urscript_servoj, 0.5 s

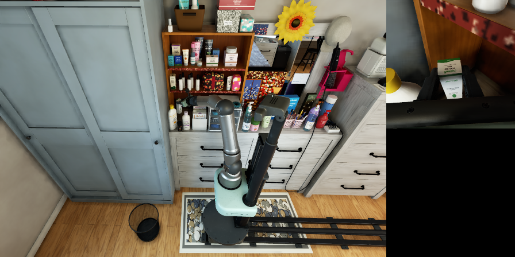R joints 52 15 -10 105 100 19 67, 419 -540 1122, 67 -60 -42, -63 -77 9, 35. Torso joints 450. Base. Camera 264 768 1961, 3 -76 -65, -100 -3 0
servoj([0.9133, 0.2557, -0.1693, 1.8262, 1.7419, 0.3362, 1.1750])
rq_move(175)
set_torso([0.450])
set_base([0.000, 0.000, 0.0000])

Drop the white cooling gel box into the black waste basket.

servoj([0.9119, 0.1667, -0.1881, 1.8389, 1.4684, 0.3807, 1.3767])
rq_move(201)
